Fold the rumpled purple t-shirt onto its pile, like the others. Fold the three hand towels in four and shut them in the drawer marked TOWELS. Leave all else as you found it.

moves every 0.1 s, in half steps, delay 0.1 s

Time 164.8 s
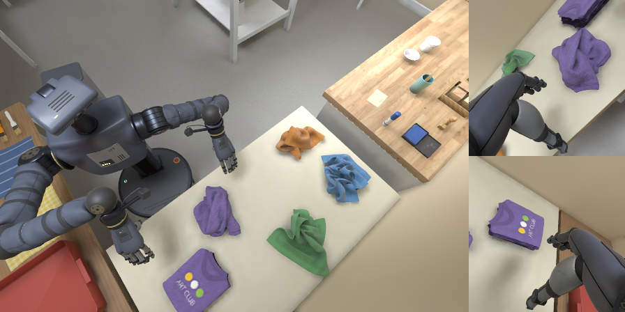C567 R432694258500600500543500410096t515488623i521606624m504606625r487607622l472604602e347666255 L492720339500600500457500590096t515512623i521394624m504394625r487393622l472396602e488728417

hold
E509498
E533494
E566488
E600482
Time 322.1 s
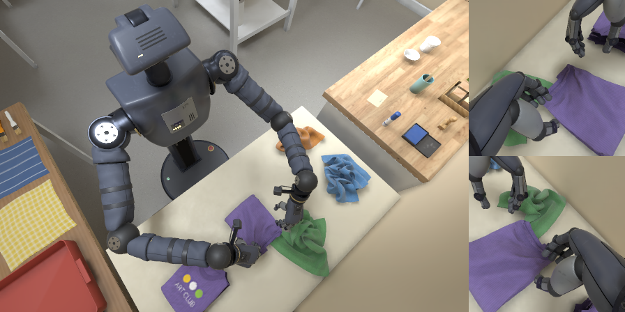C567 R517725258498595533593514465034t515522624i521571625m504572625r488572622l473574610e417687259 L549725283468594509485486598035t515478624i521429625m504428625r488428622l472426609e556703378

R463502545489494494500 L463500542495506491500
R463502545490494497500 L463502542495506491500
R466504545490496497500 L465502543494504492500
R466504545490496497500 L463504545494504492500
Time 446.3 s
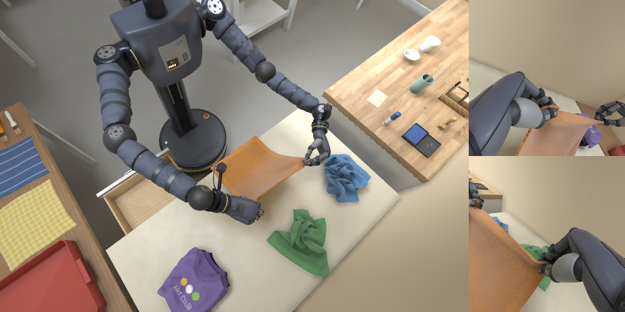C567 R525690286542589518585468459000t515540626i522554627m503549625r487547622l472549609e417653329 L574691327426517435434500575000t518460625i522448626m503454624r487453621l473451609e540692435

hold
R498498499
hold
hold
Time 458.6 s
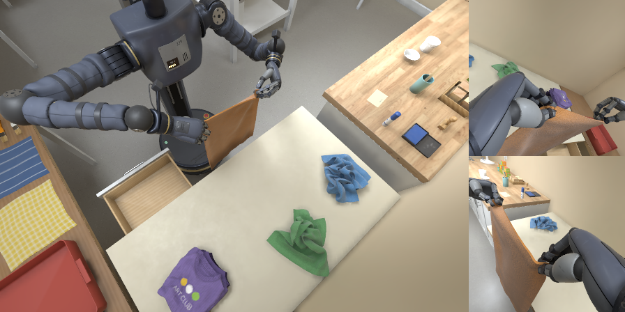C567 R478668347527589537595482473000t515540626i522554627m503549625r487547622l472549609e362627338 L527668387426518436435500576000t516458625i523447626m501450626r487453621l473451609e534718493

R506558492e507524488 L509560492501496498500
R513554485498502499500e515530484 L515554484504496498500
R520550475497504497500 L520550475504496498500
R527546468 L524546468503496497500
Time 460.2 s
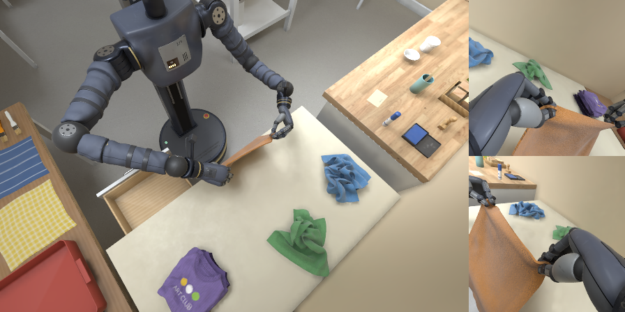C567 R499707322532590530592478467000t515540626i522554627m503549625r487547622l472549609e386647326 L548707362433527431428500570000t516458624i523447626m501450626r487453621l473451609e528724479

R530536463 L529536464504496495500
R530536463497502497500 L529536464503496497500
R530538463497504497500 L532536464503496497500
R530536463 L532536461505496497500
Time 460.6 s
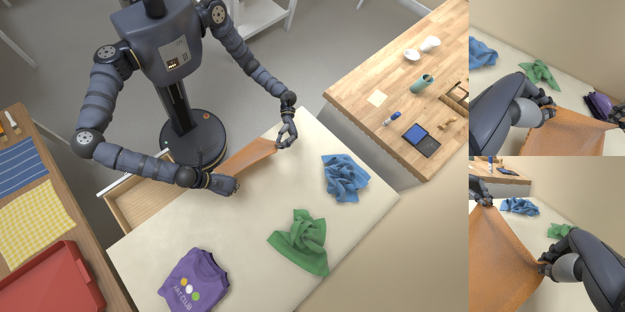C567 R506715314533590528591477466000t515540626i522554627m503549625r487547622l472549609e393656325 L555716354436530430426500567000t516458624i523447626m501450626r487453621l473451609e529723471

R532534461497504500500e540530505 L532534461505494497500
R532534461496504499500e542532506 L532534461504494495500
R530534463e542538509 L530534463504496495500
R529530464497502497500 L529530464504496498500
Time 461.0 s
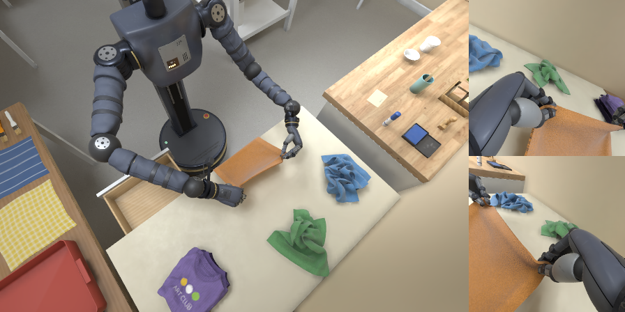C567 R513723305534591525590476464000t515540626i522554627m503549625r487547622l472549609e402664326 L562724345439534429424500565000t516458624i523447626m501450626r487453621l473451609e529721462

R527526468497504497500 L527526468504496498500
R520520475 L520520475503496497500
R514512483 L514512483
R508506491 L506506492501498498500
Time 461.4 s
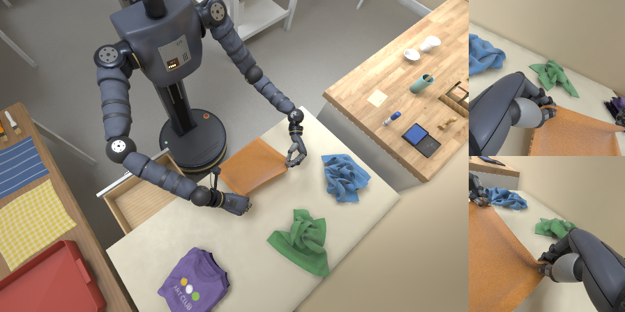C567 R519730298536591523589474463000t515540626i522554627m503549625r487547622l472549609e412673329 L568730338441537428422500563000t516458624i523447626m501450626r487453621l473451609e530717452

hold
hold
hold
hold
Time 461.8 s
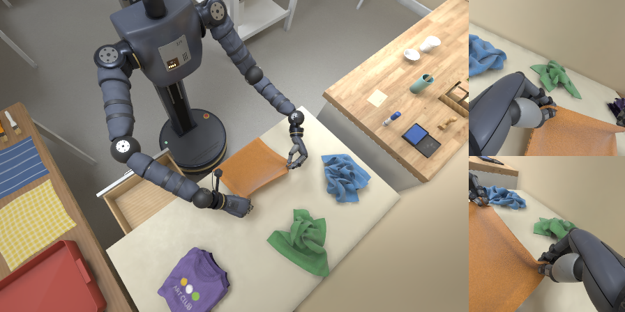C567 R519730297536591523589474463000t515540626i522554627m503549625r487547622l472549609e412673329 L568730337442538428422500563000t516458624i523447626m501450626r487453621l473451609e530717452

B503500500
B512500500
B527500500
B541500500
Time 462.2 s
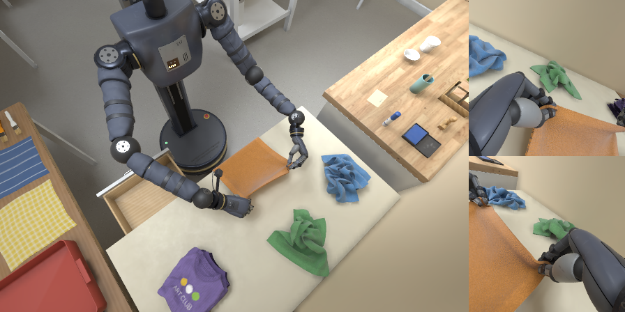C567 R520729296536591522589474463000t515540626i522554627m503549625r487547622l472549609e414673328 L569730336442538428422500563000t516458624i523447626m501450626r487453621l473451609e531717451

B550500501
L505506494 B552500501
B547500500
B536500500
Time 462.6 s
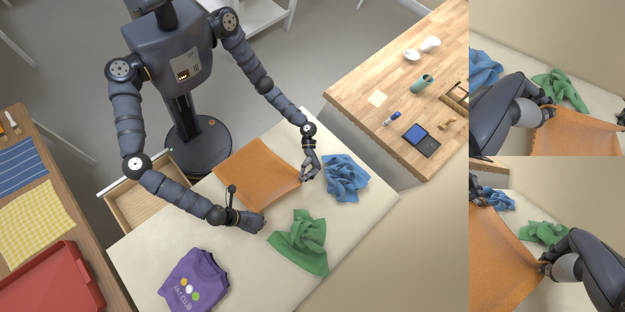C567 R534731280536591523589474463000t515540626i522554627m503549625r487547622l472549609e426673312 L583731320442538428422499562000t516458624i523447626m501450626r487453621l473451609e544717435

B521500500
hold
hold
hold
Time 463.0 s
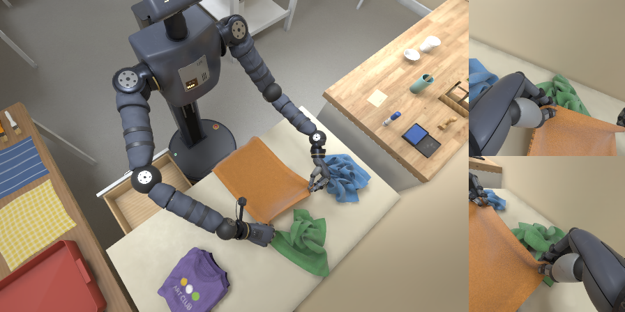C567 R541731272536591523589475463000t515540626i522554627m503549625r487547622l472549609e433673304 L589731312442538428422499563000t516458624i523447626m501450626r487453621l473451609e551717427

hold
hold
hold
hold
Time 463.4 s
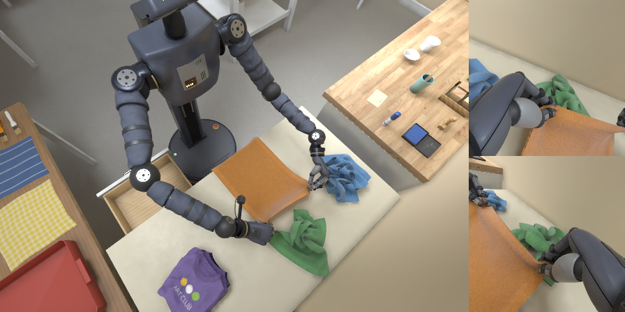C567 R540730272536591523589474463000t515540626i522554627m503549625r487547622l472549609e433673304 L589731313442538428422500562000t516458624i523447626m501450626r487453621l473451609e551717427

hold
hold
hold
hold
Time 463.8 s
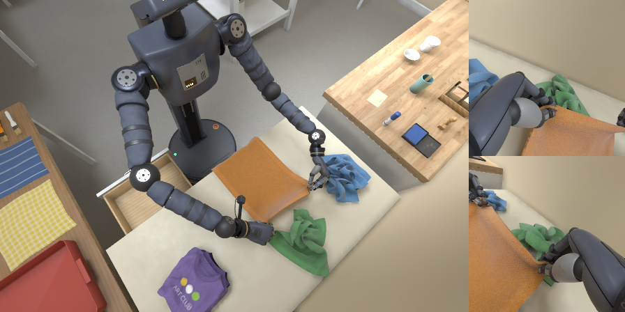C567 R540730273536591523589474463000t515540626i522554627m503549625r487547622l472549609e433673304 L589730313442538428422500562000t516458624i523447626m501450626r487453621l473451609e551717427

hold
hold
hold
hold
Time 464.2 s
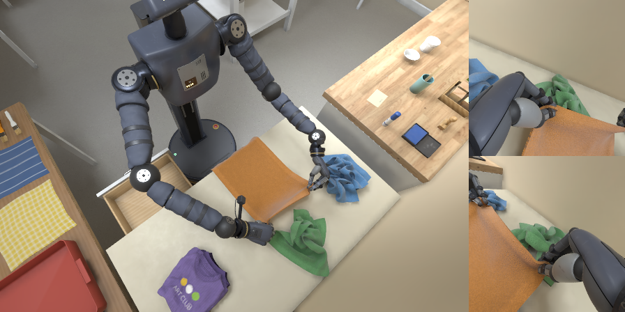C567 R540730273536591523589474463000t515540626i522554627m503549625r487547622l472549609e433673304 L589730313442538428422500562000t516458624i523447626m501450626r487453621l473451609e551717427

hold
hold
hold
hold
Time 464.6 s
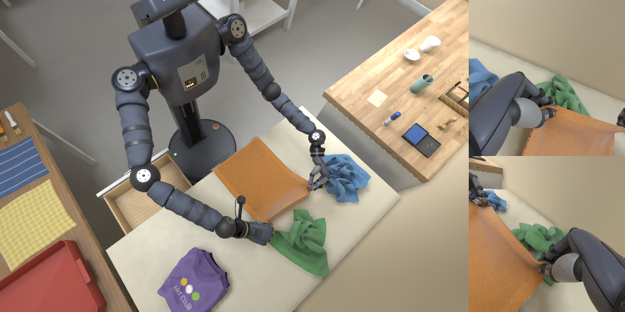C567 R540730273536591523589474463000t515540626i522554627m503549625r487547622l472549609e433673304 L589730313442538428422500562000t516458624i523447626m501450626r487453621l473451609e551717427

R503502497 L503502497
R504504495 L504504495
R506504492 L506504492
R508504491 L508504491
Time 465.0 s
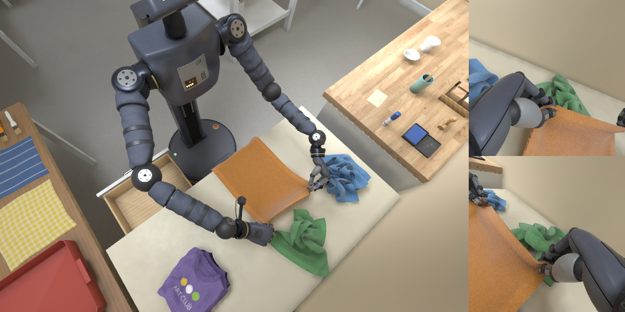C567 R540731272536591523589474463000t515540626i522554627m503549625r487547622l472549609e434674305 L589731312442538428422500562000t516458624i523447626m501450626r487453621l473451609e551716427

R508506491 L507506488
R508506491 L507506488
R509506489 L509506489
R509506489 L510504490
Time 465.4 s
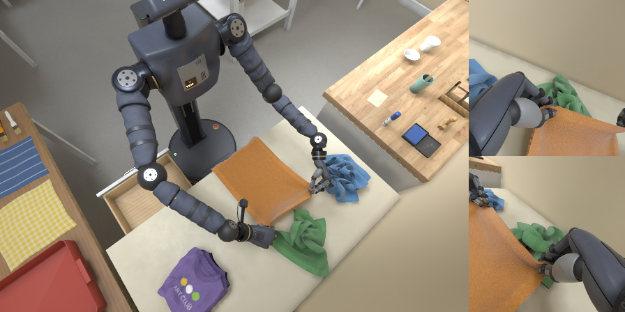C567 R542732270536591523589474463000t515540626i522554627m503549625r487547622l472549609e438676306 L591732309442537428422500563000t516458624i523447626m501450626r487453621l473451609e551714423

R508504491 L508504491
R505504491497502500500 L506506492
R505504494 L505504494
R504502495 L504502495
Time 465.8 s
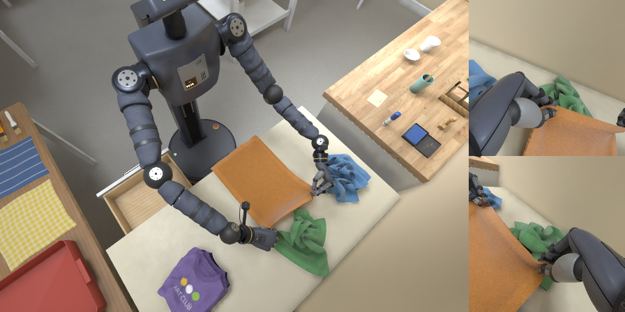C567 R544733268536591522589474463000t515540626i522554627m503549625r487547622l472549609e441677308 L593733307442537428422500563000t516458624i523447626m501450626r487453621l473451609e551712420

hold
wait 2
R500500500
hold
hold
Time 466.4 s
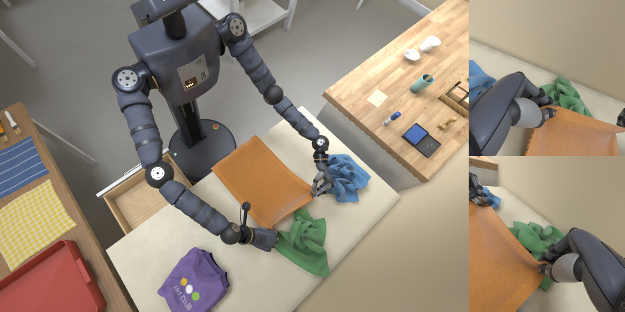C567 R544733267536591521589474462000t515540626i522554627m503549625r487547622l472549609e443677309 L593734307442538428422500562000t516458624i523447626m501450626r487453621l473451609e551711418

hold
R495488506 L495488506500502500500
R489476514 L489476514497502500500
R481464520 L484466523497502500500
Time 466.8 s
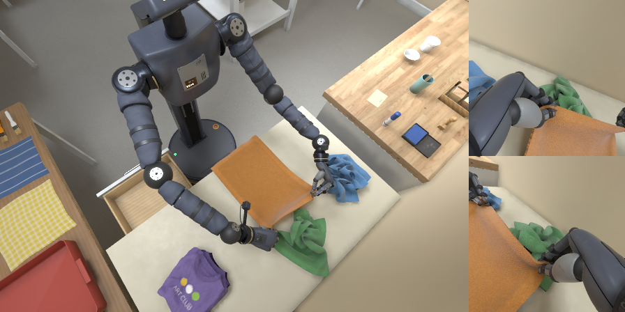C567 R544732268536591522589474463000t515540626i522554627m503549625r487547622l472549609e442677308 L593732308442537428422500563000t516458624i523447626m501450626r487453621l473451609e552711419

R476460527 L478460526499502502500
R473458530501500498500 L477460531499502502500
R473464532e449456484 L473464532497504503500
R471470536500498497500e452456486 L471470536496504502500
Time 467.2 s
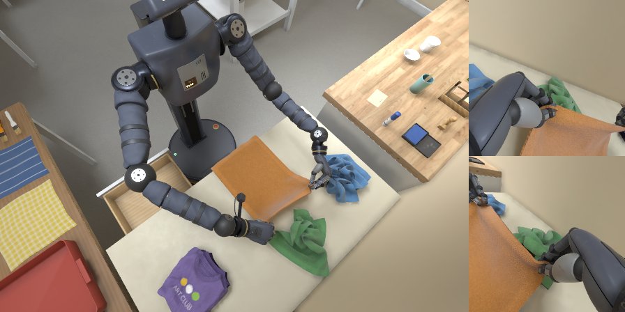C567 R539724274537591522589473462000t515540626i522554627m503549625r487547622l472549609e431670303 L588724314440536428423500564000t516458624i523447626m501450626r487453621l473451609e552716428

R468474539e455460489 L470474540494506501500
R467480540498498499500e454466493 L468480541494508498500
R466484542e457464496 L468484541491510495500
R466486542498498499500e460466495 L468488541489510494500
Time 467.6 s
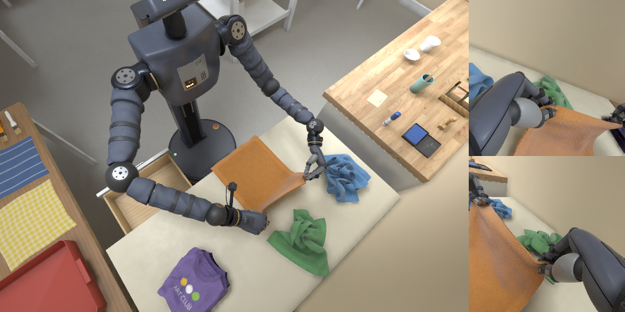C567 R532719282538590521589472463000t515540626i522554627m503549625r487547622l472549609e420661301 L581719322437534430426503567000t516458624i523447626m501450626r487453621l473451609e551720437

R466488542498496499500e464464499 L467490543489510494500e492512522
R464492543 L467492543489510494500e488516542
R464492543498498499500 L466494542489510494500e488516542
R464496543498498499500 L466498542491512492500
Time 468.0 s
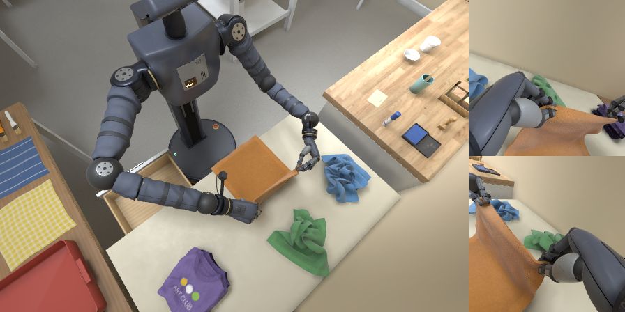C567 R524717291538590520589470465000t515540626i522554627m503549625r487547622l472549609e413652301 L574717331434532432432512572000t516458624i523447626m501450626r487453621l473451609e548724446

R464496543498496499500 L467496543489512488500
R466500544498496499500 L467498543488512483500
R466502544498496499500 L466500542488514480500
R466502544497496497500e503448513 L467502543487514479500
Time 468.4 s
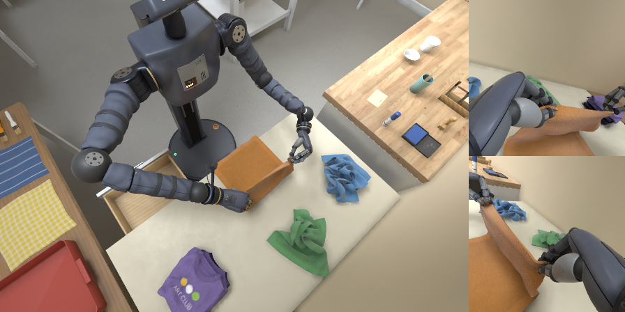C567 R517716300539590520589468467000t515540626i522554627m503549625r487547622l472549609e409640302 L566716341432534435440525576000t516458624i523448626m502450626r487453621l473451609e544727455

R464504543e490468510 L466502544487514479500
R463504542497498500500e475488505 L464502543487514479500
R463504542497496500500e460508501 L466504542485514477500
R466506542496496499500e459516500 L467506540485514477500
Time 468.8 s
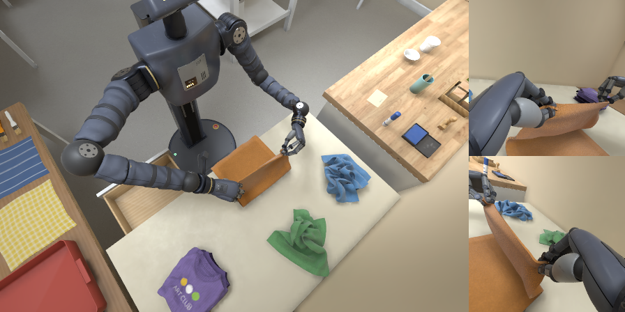C567 R509717310540590518589467470000t515540626i522554627m503549625r487547622l472549609e408632305 L559717350431538438454542578000t515458624i523448626m502450626r487453621l473451609e539729462

R467508540496498499500e459522500 L468506539487516479500
R467512540495498496500e463522501 L471512538488516477500
R468518539495498496500e472526500 L471518538488516477500
R469524537494498498500e473530498 L469524537488516477500
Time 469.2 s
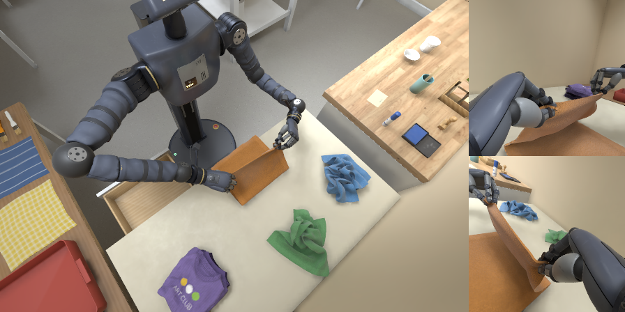C567 R502719318542590516589464472000t515540626i522554627m503550625r487547622l472549609e399636305 L552720359432544442471557577000t515457624i523448626m501450626r487453621l473451609e535731467

R471526536494500498500e476534498 L472526534488516477500
R470528533494500495500e477538499 L473528532488516477500
R472530531494498495500e479542501 L476528532488516477500
R475530531494502495500e477542499 L477528531488518477500
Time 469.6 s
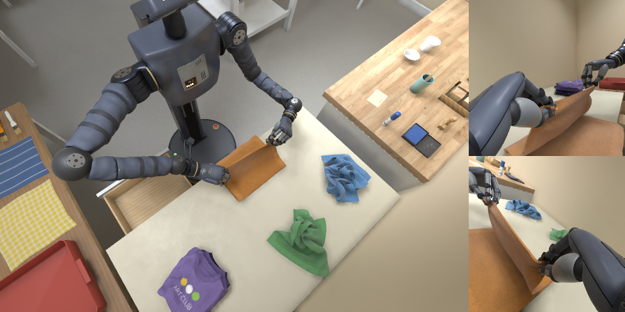C567 R495726327544589511588460474000t515541626i522554627m503550625r487547622l472549609e393645304 L545726367434551445493568573000t515457624i523448626m501450626r487453621l473451609e530732472

R476530529492506494500e479550501 L478528526489520478500
R477530528489508494500e476554501 L480528525488520480500
R480530525488508493500e481560505 L482530524488520480500e499500502
R480530525489510491500e482562506 L482532522488520480500e503500500
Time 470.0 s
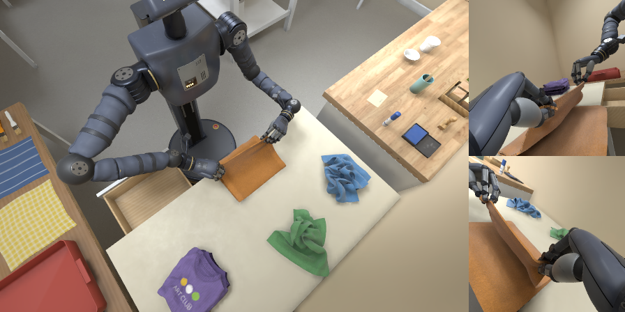C567 R491731332548588504585455473000t515541626i522554627m503549625r487547622l472549609e390653304 L541732372435556449511574566000t515456624i523448626m501449626r487453621l473451609e529732472

R481532523489510491500e485564509 L483532520489520478500
R481534523489510491500e492562509 L483530520489520478500
R482534522489510491500e495562512 L486532520488520480500
R483534520486514489500e499570514 L488534518488520483500
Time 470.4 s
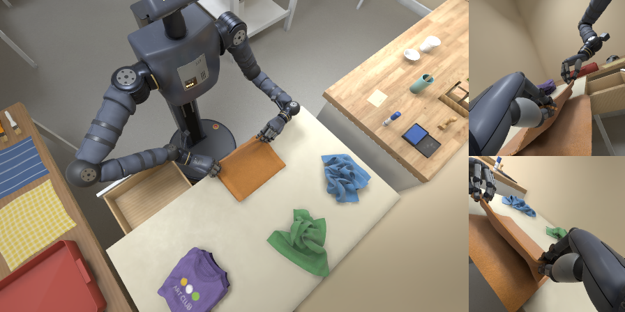C567 R487738337553584493580447471000t515541626i522554627m503549625r487547622l472549609e387667306 L537738377437561453532576556000t514456624i523448626m501449627r487453621l473451609e530732473

R483536520485518487500e504578517 L487536515488522483500
R485536519485518487500e505576519 L489534514490520484500
R489532517486516489500e505570522 L491530514491518485500
R491526514489514491500e507552516 L492524509492514488500
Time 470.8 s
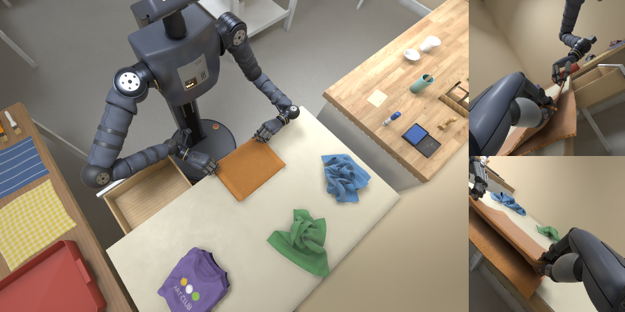C567 R484746340558578477571437467000t515541625i522554627m503549625r487547622l472549609e388682309 L534746380438565456549576543000t514456624i523448626m501449627r487453621l473451609e531732471

R494518508492510494500 L495516506494510492500
R497508503 L497508503498506496500
R499504502
hold
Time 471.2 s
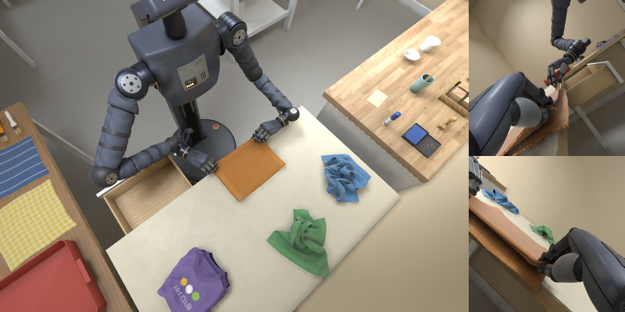C567 R483749341560574470566433466000t515541625i522554627m503549625r487547622l472549609e389691312 L533749382438567458555575537000t514455624i523448626m501449627r487453621l473451609e532731470

hold
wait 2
Rt504535482i497477490m501493496r500502500l500502500 Lt505471484i496521490m504511494r500498501l499499500
Rt502517492i498494497m501503498r500508500l499507500 Lt503488494i498508496m503502497r500491501l498492501
Rt500494498i499507499m501515501r499515501l499517500 Lt502509500i499492499m501489500r499485501l499484501
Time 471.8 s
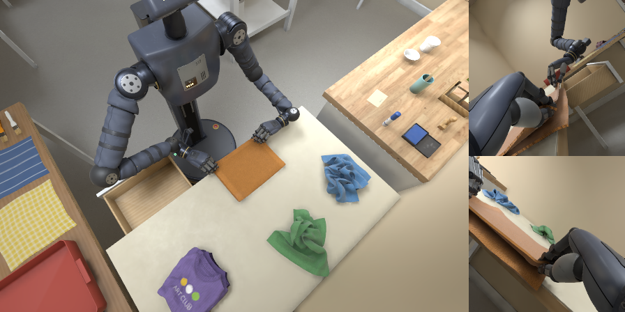C567 R483749341560574470566433466000t515541625i522554627m503550625r487548622l473550609e390691312 L533749381438567458555574537000t514455623i523448626m503448627r487452622l472450609e532731470

Rt500485499i500512499m501513500r500519501l500518500 Lt501518501i499486499m501488498r500484500l501483500
Rt500482500i500515499m501515500r500512500l502508500 Lt503520502i498486499m501489498l501489499
Rt500488500i500509499m500507500r501506499l501506500 Li498489499m501491498r501494499l501495499
Rt500497500i500502499 Lt500504500i498493499l500498500
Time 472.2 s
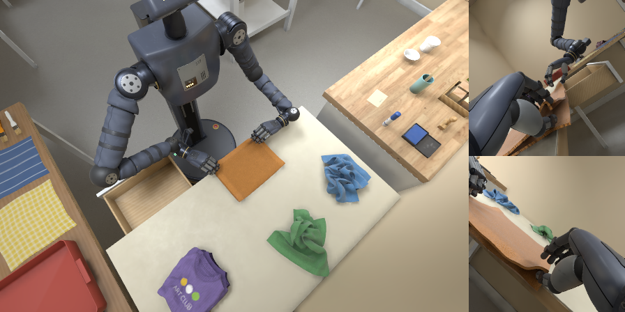C567 R483749341560574470566433466026t515527624i521568626m504567625r487567622l473566610e389691312 L533749382438567458555574537023t515472624i521434625m504433625r487435622l472433609e532731470

Ri500498500 Lr500499500
Rm500499500 Lt500497500i500495500m501498500
Lt501487497i500503500m500502499r500501500l500501500
Lt502476493i500511499m500507499
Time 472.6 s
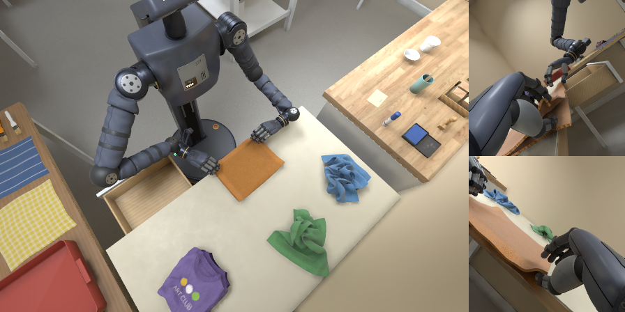C567 R483749341560574470566433466027t515526624i521568625m504568625r488568621l473570610e389691312 L533749382438567458555574537028t515471624i521429624m504428625r487433622l472431609e532731470

Lt504468486i500517496m500511497
Lt503478490
Lt501492497i500507498m500504500r500503500l500503500
R497500503 L502500504t500502502i499503500m500500501
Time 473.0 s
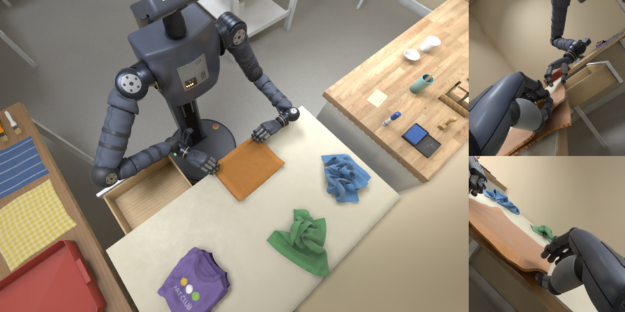C567 R483749341560574470566433466026t515526624i521568625m504567625r488568621l473570610e389691312 L533749382438567458555574537000t516449617i521438623m504437622r487434621l472432609e532731470

R493498505 L506500508501498498500t500506503i499502500r500503500l500503500
R488498508 L511498515501496498500t500508504i499501500m500500501r500502500l500502500
R484498510e481502508 L513496521501494498500t500508503i500499500m500499501r500502500l500502500
R481498510e475504511 L515498523501494496500t499507503i500498501
